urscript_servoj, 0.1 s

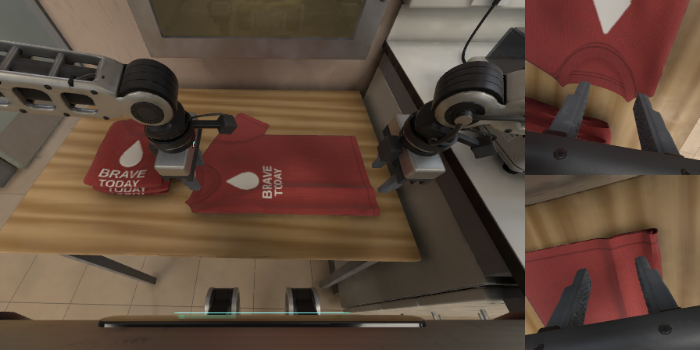R joints 94 66 -108 127 -103 75 -26, 361 -248 828, 11 0 -99, -99 2 -11, 47. L joints 96 42 -109 124 78 -74 -8, 367 138 827, 11 0 -99, -99 2 -11, 47. Torso joints 340. Base. Head 0 56. Camera 111 0 1201, 56 0 -83, 0 -100 0
servoj([1.6453, 1.1525, -1.8837, 2.2242, -1.7964, 1.3073, -0.4456]) # right
rq_move(145) # right
servoj([1.6709, 0.7415, -1.9045, 2.1584, 1.3700, -1.2938, -0.1415]) # left
rq_move(146) # left
set_torso([0.340])
set_base([0.000, 0.000, 0.0000])
set_head([-0.0003, 0.9789])

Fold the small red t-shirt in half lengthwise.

servoj([1.6776, 1.0957, -1.8972, 2.1249, -1.7253, 1.3053, -0.5077]) # right
servoj([1.6725, 0.7213, -1.8832, 2.0624, 1.4363, -1.3001, -0.2307]) # left
set_torso([0.341])
set_head([-0.0027, 0.9770])
